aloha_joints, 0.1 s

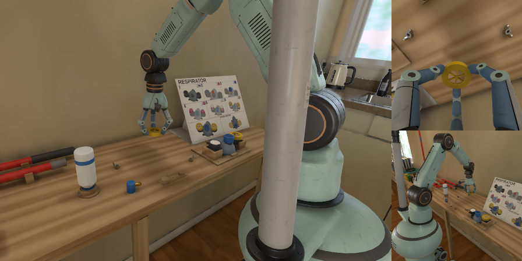R joints -10 26 102 -2 43 -24, 471 87 106, 0 0 -100, 82 58 0, 51, tips 0 -34 146, 29 17 146, -29 17 146. Torso joints 254. Base. Camera -208 497 438, 68 -62 -38, -65 -76 8
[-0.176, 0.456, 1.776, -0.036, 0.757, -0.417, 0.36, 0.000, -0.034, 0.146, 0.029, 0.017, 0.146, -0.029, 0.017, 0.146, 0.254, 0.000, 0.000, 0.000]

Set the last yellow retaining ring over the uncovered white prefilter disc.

[-0.098, 0.370, 1.914, -0.024, 0.707, -0.555, 0.26, 0.000, -0.017, 0.140, 0.006, 0.005, 0.136, -0.006, 0.004, 0.136, 0.254, 0.000, 0.000, 0.000]
